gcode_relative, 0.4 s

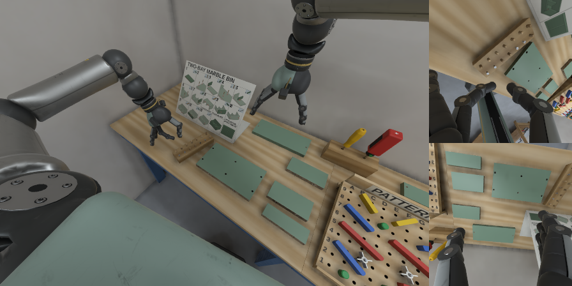R 560 23 315, 0 0 -100, 0 100 0, 126, tips 0 -75 145, 23 74 147, 0 74 147, -23 74 147. L 455 379 144, 8 -40 -91, 39 -83 40, 18, tips 0 20 145, 23 -103 129, 0 -15 146, -23 -103 129. Base. Camera 124 36 637, 57 27 -77, 43 -90 0

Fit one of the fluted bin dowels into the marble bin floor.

T2 G91 G1 X26.9 Y-8.1 Z-9.8 A8.3 B2.5 C1.4 S18.5
